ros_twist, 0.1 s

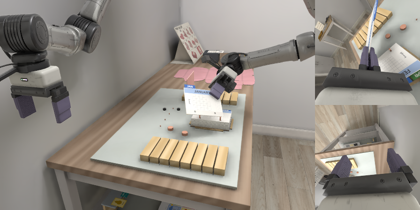R 580 -222 1005, 0 0 -100, 0 -100 0, 94. L 149 100 909, 88 -25 -40, -47 -53 -70, 3. Base. Camera 949 199 1224, -85 -34 -40, -34 94 -6

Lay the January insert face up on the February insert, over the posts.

right_twist: {linear: {x: 0.000, y: 0.000, z: 0.000}, angular: {x: 0.00, y: 0.00, z: 0.00}}
right_gripper: {position: 0.094}
left_twist: {linear: {x: -0.099, y: 0.063, z: -0.007}, angular: {x: 0.31, y: -0.41, z: -0.52}}
left_gripper: {position: 0.000}
cmd_vel: {linear: {x: 0.000, y: 0.000}, angular: {z: 0.00}}
